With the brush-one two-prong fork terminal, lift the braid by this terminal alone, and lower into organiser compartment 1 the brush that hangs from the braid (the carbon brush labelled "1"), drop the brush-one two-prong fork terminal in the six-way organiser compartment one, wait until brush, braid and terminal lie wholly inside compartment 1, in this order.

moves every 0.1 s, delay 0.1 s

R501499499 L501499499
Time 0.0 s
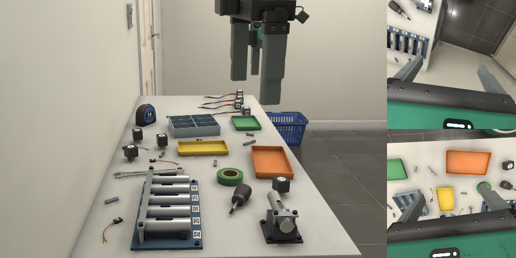C520 R547554489499600500517500401110e637480511 L522529361500600500516500401110e564499281

B500500505
B500500517
B500500534
B500500549
B500500561
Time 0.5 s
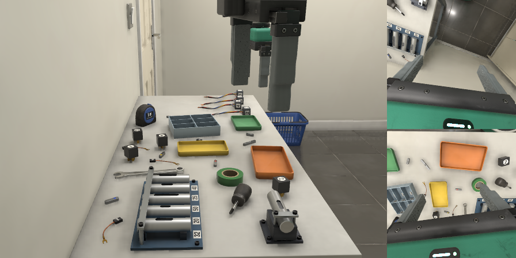C520 R539554481499600499524500403110e629480509 L522529351500600500523500403110e568499276

B500500568
B500500570
B500500566
B500500558
B500500545
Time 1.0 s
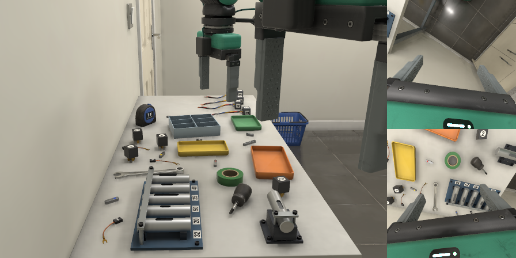C520 R515554447500600500546500411110e596480497 L529529317500600500545500411110e591499256

B500500529
R502499501 L502499501 B500500513
hold
hold
hold
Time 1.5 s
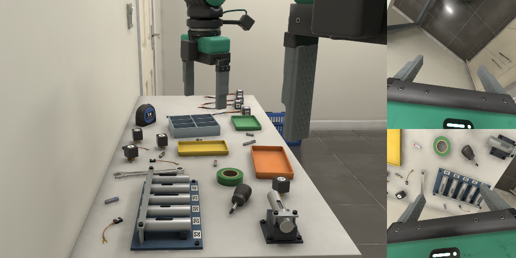C520 R509554436500600500552500415110e584480490 L533529308500600500552500414110e601499250

hold
R497502494500503501496 L502499499
R492506490500507502486
R486511483500511504500
R482515477501515505490
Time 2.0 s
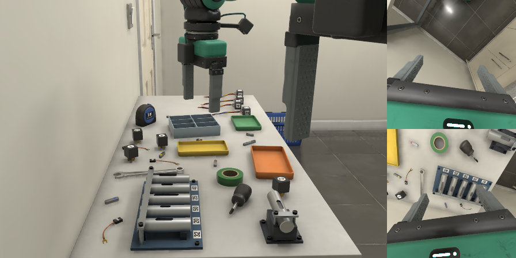C520 R507556434498600500546501411096e582481489 L533529308500600500552500414110e602499249

R479517474501517505500e468506486
R478518473500517506489e468504483
R478517474500518506500e469501480
R478517475500518506490e469497476 L502499500
R478516475500518507500
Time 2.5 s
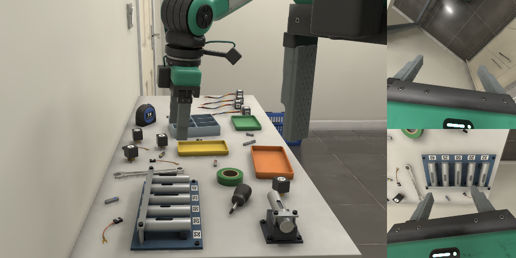C520 R495565420490599503517505402066e567482481 L533529308500600500551500414110e601499250

R478516475500517507490
R479516476500517506500
R480516478500518506490
R481515479500518507500
R483514481500518507489
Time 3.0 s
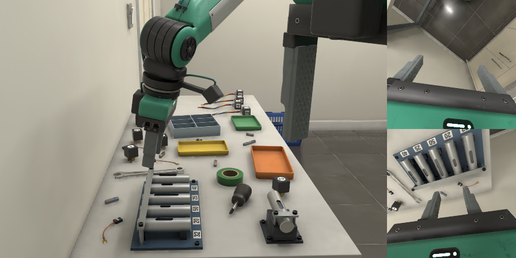C520 R482576407481598509481505402045e550477462 L533529308500600500551500414110e601499250

R483513483500517506500
R484514484500517506495
R482517482500516506500
R479520480500514505497
R477524480500513505500e474518465
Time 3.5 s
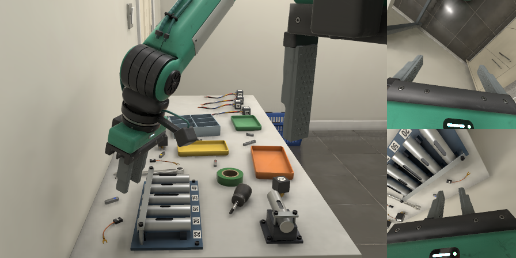C520 R474584399476596516454503411026e541476447 L533529308500600500551500414110e601499250

R478526483500513505500e475524470
R483522490500511504500
R489515495500508503500
R496506498500504502500
R500500499500501501497
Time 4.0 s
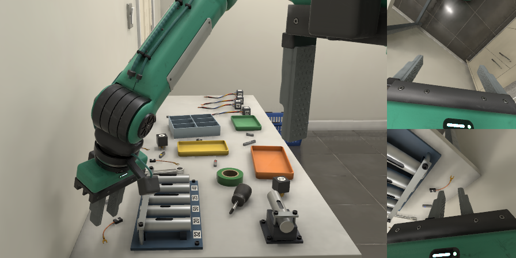C520 R464595393474594521438500422026e531484433 L533529308500600500551500414110e601499250

hold
hold
R501499500
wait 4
R502498500
R503497499
hold
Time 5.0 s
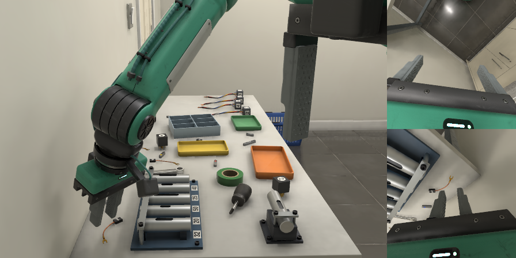C520 R464595393473594521438500422023e531485432 L533529308500600500551500414110e601499250

hold
hold
R500504501
R499510502
R498516503500499501500
R497518504500498501500
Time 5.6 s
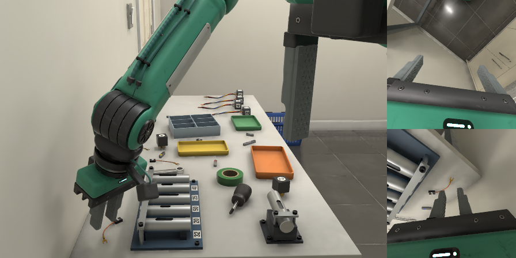C520 R464598393473594521438500422023e530486432 L533529308500600500551500414110e601499250

R497516504500498500500
R498512503500499500497
R499508501
R500506501
R501503500
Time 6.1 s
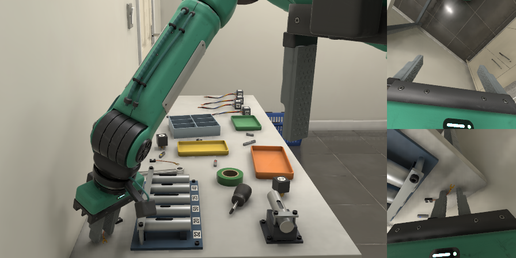C520 R462606395473594521440500420020e528491430 L533529308500600500551500414110e601499250

hold
hold
R501501500500499500497
hold
R501502501501500500497
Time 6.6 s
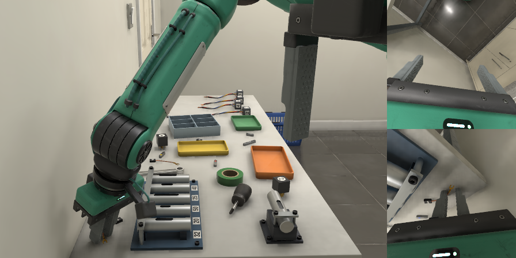C520 R462606394472594520440499420017e528491430 L533529308500600500551500414110e601499250

hold
R502502501500500500497
hold
R502502501500500499497
hold
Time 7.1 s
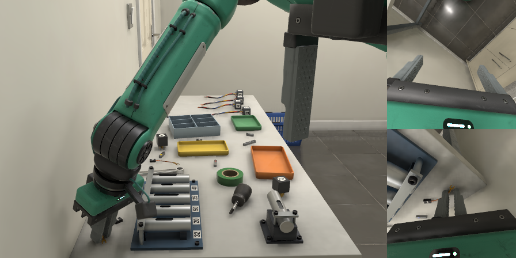C520 R462606394472594520440499420006e528491430 L533529308500600500551500414110e601499250

R502502501500500500497
hold
hold
hold
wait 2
R503491504501501499500
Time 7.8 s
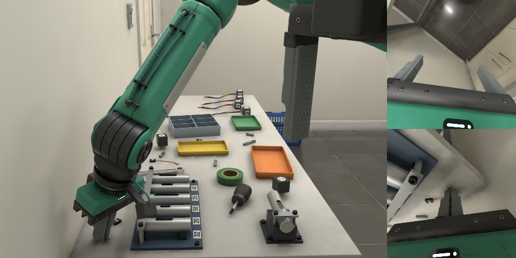C520 R462606394472594520440499420002e528491431 L533529308500600500551500414110e601499250

R505480507
R507471510
R510468513501500500507
R510466514
R508465513
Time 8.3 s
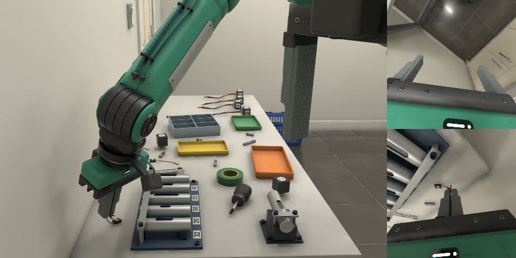C520 R464595399473594521440500420002e532485437 L533529308500600500551500414110e601499250

R506463510500500499500
R505460508
R506460511
R508464519500499499500
R513474533499495498500e522497534
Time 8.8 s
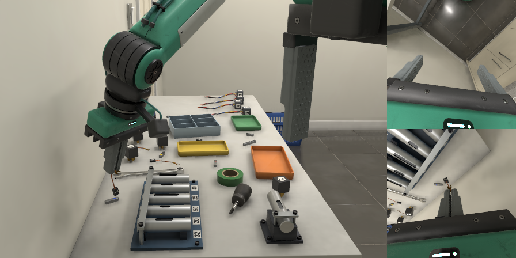C520 R467575405473594521440501420002e541478448 L533529308500600500551500414110e601499250

R518485544499491496500e527506545
R521493551499490496500
R522497553499490496500
R522499552499491496500
R522499551499491495500e532514535
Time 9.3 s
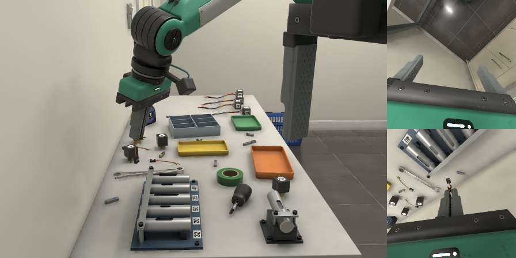C520 R476570430476596514454501411002e557482473 L533529308500600500551500414110e601499250

R522499551500490495500e532501524
R522498553500490496500e533494519
R523498554499491496500e533493516
R522498555499491496500e530492512
R522498556499490495500
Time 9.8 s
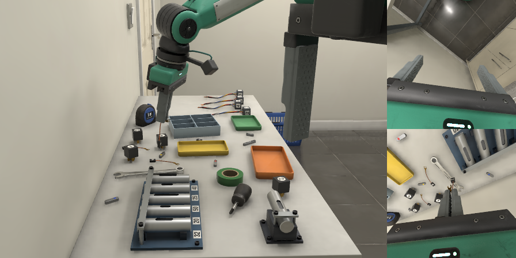C520 R486570456481598507471502404002e576484487 L533529308500600500552500414110e602499249

R522498555499490495500
R522499554499491496500
R523501553499491496500
R523502553499490496500
R522504553500490496500
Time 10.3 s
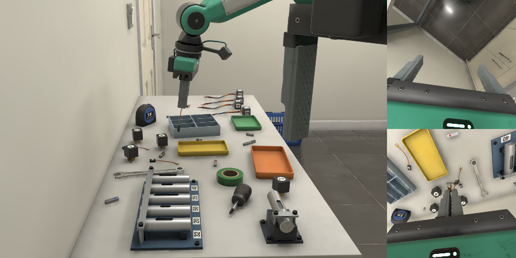C520 R497570485488599502488501401002e590482493 L533529308500600500551500414110e601499249

R522505553500490496500
R522506553501490495500
R522508553501490495500
R522509552501490496500
R521509549501491496500
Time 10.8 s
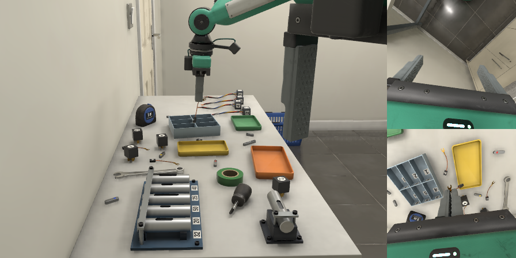C520 R508574513495600500507501400002e597486497 L533529308500600500551500414110e601499249

R519508544501492496500
R514506533501494497500
R510504522500496498500e494506501
R506501511
R503499503501499500500
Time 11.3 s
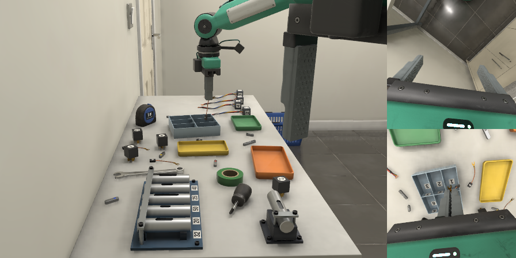C520 R515578531501600500518500402002e597491499 L533529308500600500551500414110e601499249

hold
hold
hold
R501499500
hold
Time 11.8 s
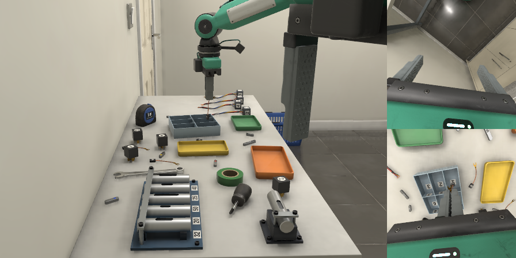C520 R515578531501600501519501402002e597491499 L533529308500600500551500414110e601499249

hold
hold
hold
hold
R500507499499500500500
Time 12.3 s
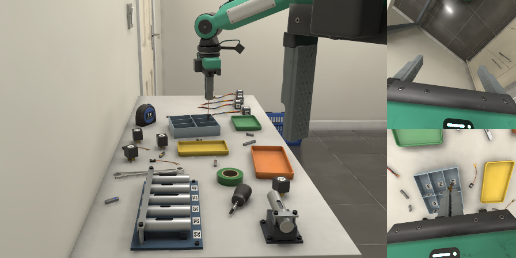C520 R515579531501600501519501402002e597491499 L533529308500600500551500414110e601499249

R498516499499499501500
R498524499
R499526499
R501525499
R502522499
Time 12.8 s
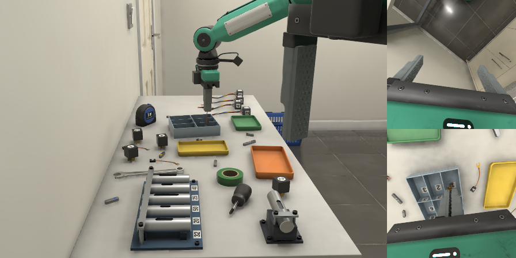C520 R514589531500600500519500402002e594495500 L533529308500600500551500414110e601499249

R502519500
R501518500
R501517500
R501514500
R502508499
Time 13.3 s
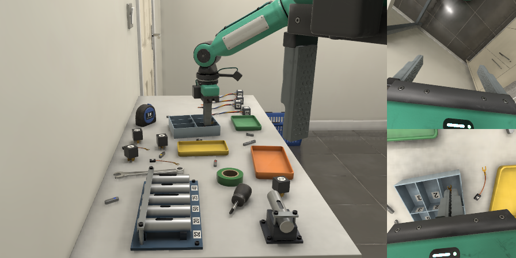C520 R514600531500600500519500402002e591500500 L533529308500600500551500414110e601499249

hold
hold
R501498500
R501499500500500500515
R501499500500500500510
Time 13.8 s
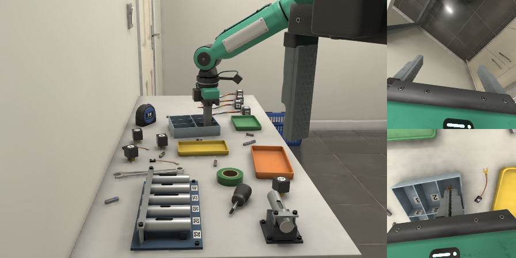C520 R514601531500600500519500402003e590500500 L533529308500600500551500414110e601499249

hold
hold
R501497499
R501490499
R501481500
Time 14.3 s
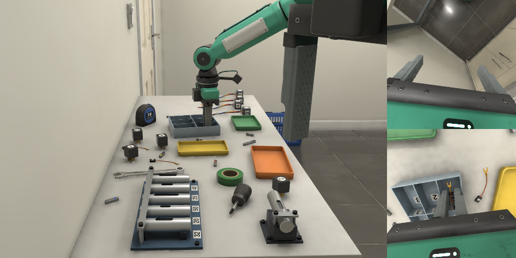C520 R514601531500600500519500402012e590501500 L533529308500600500551500414110e601499249

R502468500
R502459499500500500525
R502455500
R501457499499500500535
R501466499e503490497
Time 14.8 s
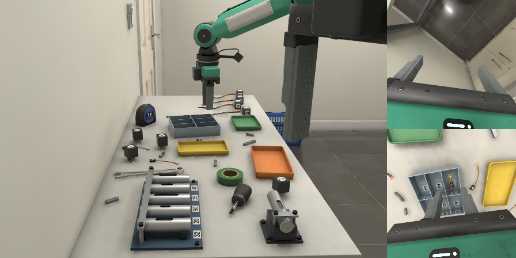C520 R514583531500600500519500402048e595494500 L533529308500600500551500414110e601499249

R501476500
R501487500
hold
hold
hold
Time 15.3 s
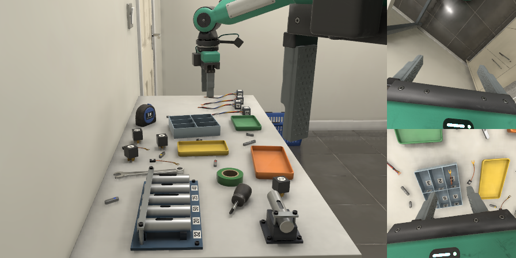C520 R514574531500600499519499402060e597490499 L533529308500600500551500414110e601499249

hold
hold
R501499499
hold
hold
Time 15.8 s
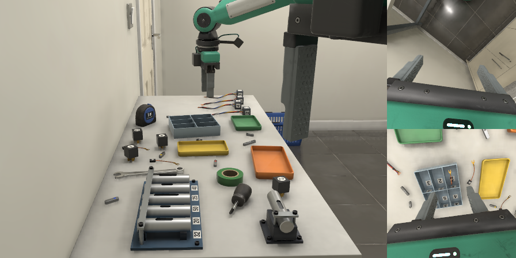C520 R514574531500600499519499402060e597491499 L533529308500600500551500414110e601499249

hold
hold
hold
hold
hold
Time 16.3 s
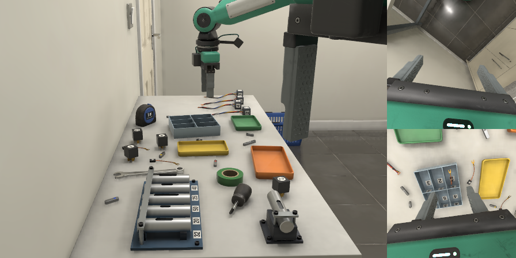C520 R514574531500600499519499402060e597491499 L533529308500600500551500414110e601499249

hold
hold
hold
hold
hold
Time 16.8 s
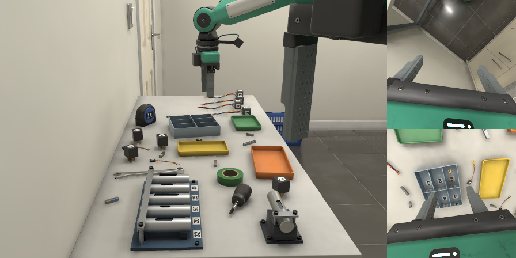C520 R514574531500600499519499402060e597491499 L533529308500600500551500414110e601499249

hold
hold
hold
hold
hold
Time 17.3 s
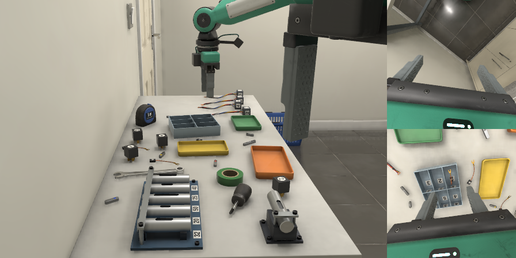C520 R514574531500600499519499402060e597491499 L533529308500600500551500414110e601499249

hold
hold
hold
hold
hold
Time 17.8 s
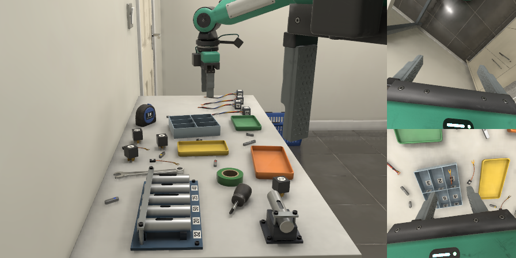C520 R514574531500600499519499402060e597491499 L533529308500600500551500414110e601499249

hold
hold
hold
hold
hold
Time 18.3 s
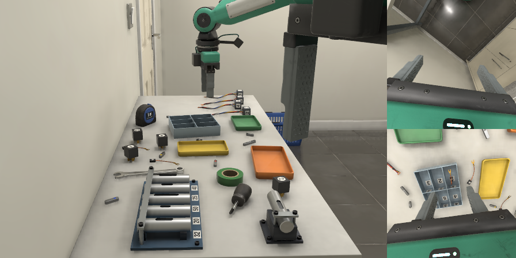C520 R514574531500600499519499402060e597491499 L533529308500600500551500414110e601499249

done
